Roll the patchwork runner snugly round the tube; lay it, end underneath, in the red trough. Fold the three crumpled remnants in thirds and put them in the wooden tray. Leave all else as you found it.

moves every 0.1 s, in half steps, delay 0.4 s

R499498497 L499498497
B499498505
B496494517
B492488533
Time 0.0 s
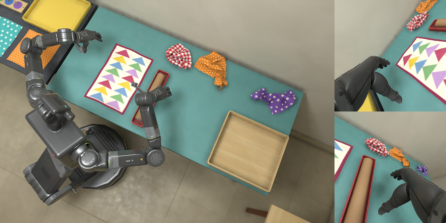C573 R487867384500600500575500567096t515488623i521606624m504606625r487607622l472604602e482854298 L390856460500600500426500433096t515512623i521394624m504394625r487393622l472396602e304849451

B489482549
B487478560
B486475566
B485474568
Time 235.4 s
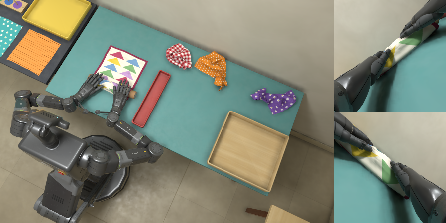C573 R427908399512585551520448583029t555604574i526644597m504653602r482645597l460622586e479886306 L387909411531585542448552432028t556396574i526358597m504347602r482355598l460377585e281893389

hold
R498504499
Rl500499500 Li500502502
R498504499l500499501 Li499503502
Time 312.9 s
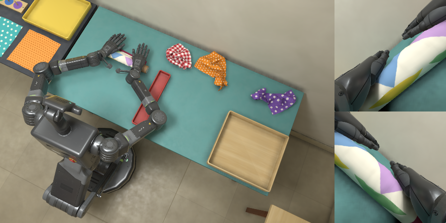C573 R454906461510590543520456588030t556604574i527644597m504654602r483645598l460623585e484873350 L417906480526590535446544428028t552395574i527357596m504347602r483355597l460377586e314873424

hold
hold
R501498498500500500500 L499494497500500500500
L499488497
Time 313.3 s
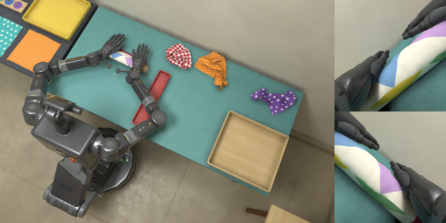C573 R454906461510590543520456588030t556604574i527644597m504654602r483645598l460623585e485873350 L417906480526590535446544428028t552395574i527357596m504347602r483355597l460377586e314873424

Rt499500501 L497482494t500501500
R498498499 L495478488t502500500
L489478474t503501499
L483482464
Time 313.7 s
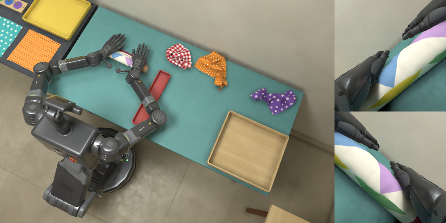C573 R454906461509590542520457588030t556604574i527644597m504654602r483645598l460623585e485873350 L417906479526590535446543428028t552395575i527357596m504347602r483355597l460377586e315873425

L476488451t502500500
Rt500500499 L473492445
L473494440e468502492
L473496445
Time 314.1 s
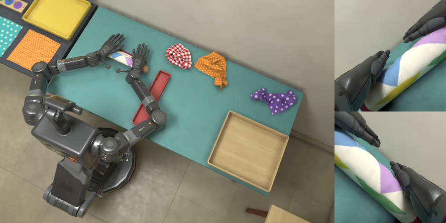C573 R454906461510590542520457588030t555604575i527644597m504654602r483645598l460623585e485873350 L416903476526590535446544428029t554396574i527357596m504347602r483355597l460377586e313872425

Rt501500500 L474498455
L478504465
L480506478500498500500
L483510489
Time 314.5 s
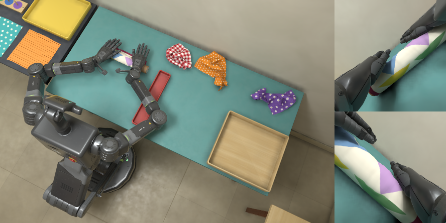C573 R454906461509590542520457588030t555604574i527644597m504654602r483645598l460623585e485873350 L411901466526590535446544428029t556396574i527357596m504347602r483355597l460377586e306874423

L485512494
L488510498
L489506499500498500500
L494504499
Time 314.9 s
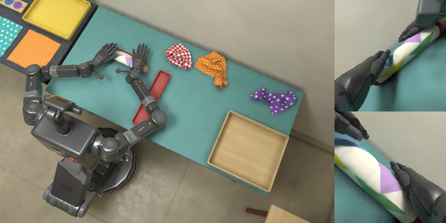C573 R454906461509590542520457588030t556604574i527644597m504654602r483645598l460623585e485873350 L406902460526590536447544428029t556396574i527357596m504347602r483355597l460377586e301875421

hold
hold
hold
L499500497
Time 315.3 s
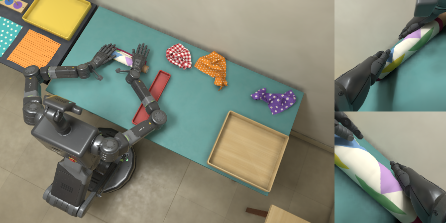C573 R454906461509590542520457588030t556604574i527644597m504654602r483645598l460623585e485873350 L404904460526590536447544427029t556396574i527357596m504347602r483355597l460377586e299875420

L499504497
L499508497
L500508500
L501506498
L501506498
L501508498
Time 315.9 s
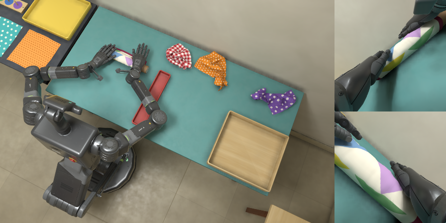C573 R454906461509590542520457588030t556604574i527644597m504654602r483645598l460623585e485873350 L404905460526590536447544427029t556396574i527357596m504347602r483355597l460377586e299876419

L499508497
L499506497
L499504497497500501500l500501501
hold
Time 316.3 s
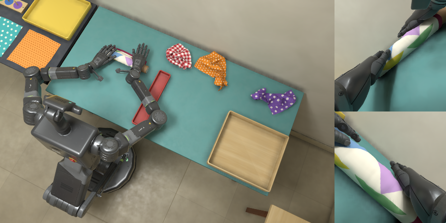C573 R454906461509590542520457588030t556604574i527644597m504654602r483645598l460623585e485873350 L404907460526590536447544427029t556396574i527357596m504347602r483355597l460377585e299877419

Ll500502502
Lt500501501
hold
L499502497t500501502
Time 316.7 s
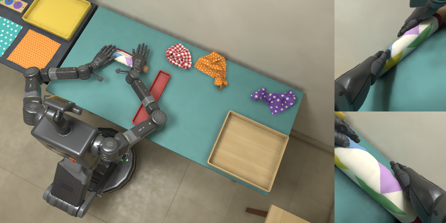C573 R454906461509590542520457588030t556604574i527644597m504654602r483645598l460623585e485873350 L404908460526590536448545427029t556396574i527357596m504347602r483355597l460376584e299877419

Ll501502502
hold
Ll501502502
Ll500502502
Lt501501501
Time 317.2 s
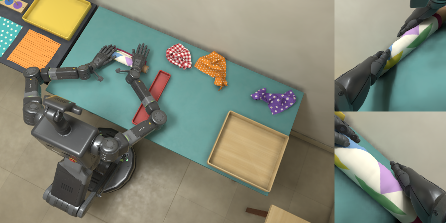C573 R454906461509590542520457588030t556604574i527644597m504654602r483645598l460623585e485873350 L404908460526590536447544427029t556396574i527357596m504347602r483355597l460377584e299877419

L500502500499500502500
hold
R501498498 Lt500501501
R501494498 L499502497
R500488496
R498482492 Ll501501502
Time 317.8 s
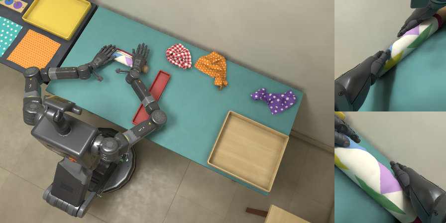C573 R454906461509590542520457588030t556604574i527644597m504654602r483645598l460623585e485873350 L404907460526590536447544428029t556396574i527357596m504347602r483355597l460378585e299877419

R494478486
R489480474
R482484461
R476490451 Ll500501502
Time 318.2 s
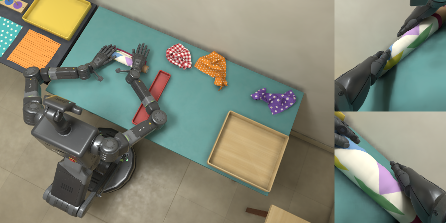C573 R454905461509590542520457588030t556604574i527644597m504654602r483645598l460623585e485873350 L404907460526590536447544428029t556396574i527357596m504347602r483355597l460378585e299877419

R473492445
R475494441e516504475
R476496444e515502476 Ll500501501
R484500453
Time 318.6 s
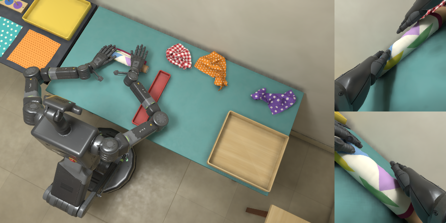C573 R451902455510590543520456588030t556604574i527644597m504654602r483645598l460623585e487873348 L404907460526590536447544427029t556397574i527357596m504347602r483355597l460377585e299877419

R490504463500502500500 Lt499500501
R499508472 Ll501500500
R501512480500502500500 Lt499499500
R506512485
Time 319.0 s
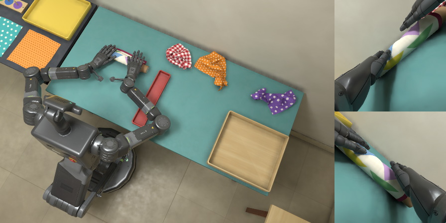C573 R447901444510590543520456588030t556604574i527644597m504654602r483645598l460623585e490874343 L404907460526590536447544428030t556397575i527357596m504347602r483355597l460376585e299877419

R505510487500502500500 Ll500500499
R504506488 Lt501500500
R503504490
Ll501500499
